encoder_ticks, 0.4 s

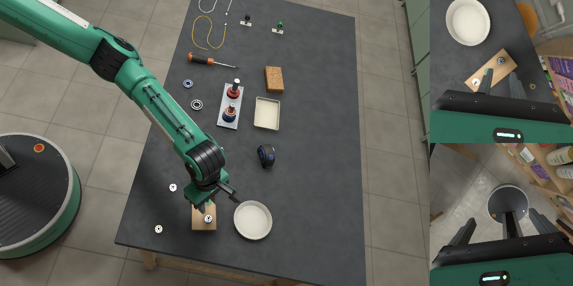R joints 80 12 -79 126 -93 103 -68, 347 27 316, 0 0 -100, 0 -100 0, 110. L joints 49 36 -32 59 46 -82 4, 753 466 120, 23 0 -97, 0 -100 0, 34. Torso joints 769. Camera 892 206 995, -27 40 -88, 66 74 14
2961,2187,1149,3480,992,3218,1278,110,2604,2455,1684,2718,2571,1114,2089,34,769

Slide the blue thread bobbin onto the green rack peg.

2961,2187,1149,3480,992,3218,1279,110,2604,2438,1682,2675,2560,1165,2072,34,769
